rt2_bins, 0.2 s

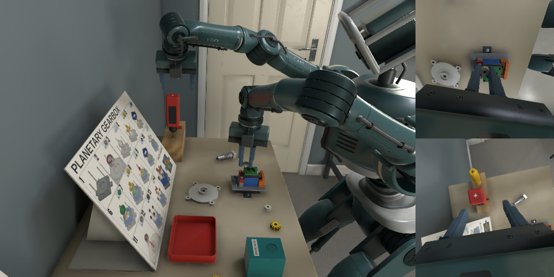R 577 -170 276, -4 -50 -87, -100 7 1, 74. L 376 -24 83, 0 0 -100, -95 31 0, 18. Base. Camera 577 743 576, -9 -88 -47, -100 9 3

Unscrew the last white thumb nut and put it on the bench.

0 128 128 128 128 128 128 83 128 128 128 128 128 139 227 128 128 128
